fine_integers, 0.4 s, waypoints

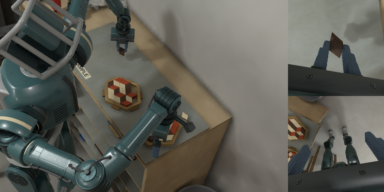R 476 -69 396, 0 0 -100, 0 -100 0, 110. L 156 594 84, 0 2 -100, 97 25 1, 26. Base. Camera 532 -825 1527, -10 63 -77, 96 26 8
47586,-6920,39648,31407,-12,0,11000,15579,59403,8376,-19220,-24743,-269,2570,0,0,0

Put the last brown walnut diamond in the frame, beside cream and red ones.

47617,-6937,39625,31414,-13,-4,11000,21892,48527,8111,-23877,-20215,-205,2121,-3,8,5
